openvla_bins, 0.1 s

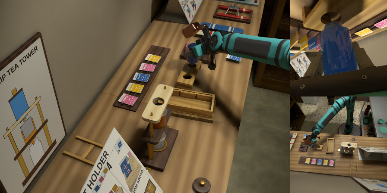R 211 -200 1437, -42 5 91, -83 37 -41, 55. Base. Camera 918, 0 -74 -67

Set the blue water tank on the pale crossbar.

124 126 111 127 125 126 107 128 128 128
